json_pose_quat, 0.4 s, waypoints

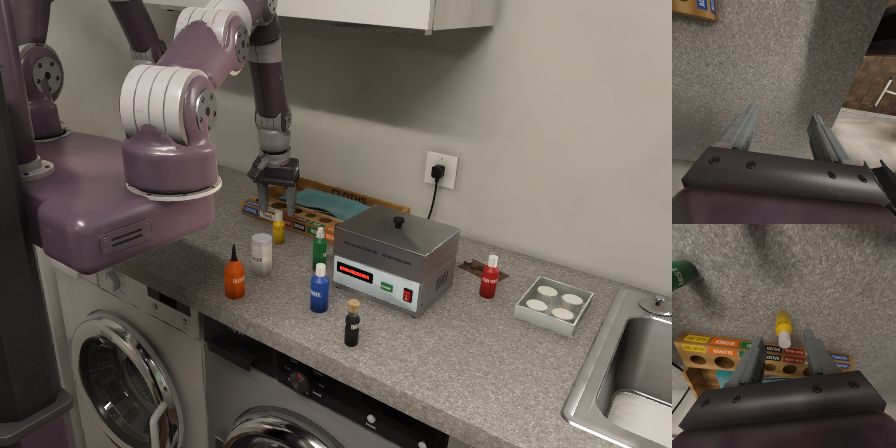R 494 -12 94, 17 8 -98, -39 92 0, 53. L 403 294 195, -1 0 -100, -100 1 1, 70. Base. Camera -423 -793 579, 76 51 -40, 57 -82 5
{"right": {"position": [0.494, -0.012, 0.094], "rotation": [0.090, -0.200, 0.976, 0.020], "gripper": 0.053}, "left": {"position": [0.403, 0.294, 0.195], "rotation": [0.002, 0.705, -0.709, -0.001], "gripper": 0.070}, "base": [0.000, 0.000, 0.000]}

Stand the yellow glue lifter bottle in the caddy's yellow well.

{"right": {"position": [0.501, -0.010, 0.045], "rotation": [0.089, -0.195, 0.977, 0.019]}}
